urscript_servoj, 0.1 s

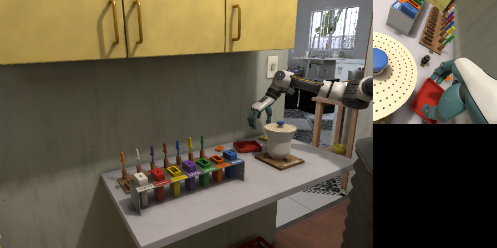R joints 19 60 81 85 -76 -47, 461 -513 136, 2 2 -100, 78 63 2, 51, tips 15 13 124, 24 80 125, 6 79 125, -10 40 66, -22 38 59. Torso joints 386. Base. Camera 333 747 517, 36 -89 -28, -93 -36 -3
servoj([0.3276, 1.0402, 1.4105, 1.4873, -1.3344, -0.8201])
rq_move(119)
set_thumb([0.015, 0.013, 0.124])
set_index([0.024, 0.080, 0.125])
set_middle([0.006, 0.079, 0.125])
set_ring([-0.010, 0.040, 0.066])
set_little([-0.022, 0.038, 0.059])
set_torso([0.386])
set_base([0.000, 0.000, 0.0000])

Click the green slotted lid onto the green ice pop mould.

servoj([0.2514, 1.0754, 1.2863, 1.5394, -1.2304, -0.9053])
set_middle([0.007, 0.080, 0.125])
set_little([-0.021, 0.038, 0.059])
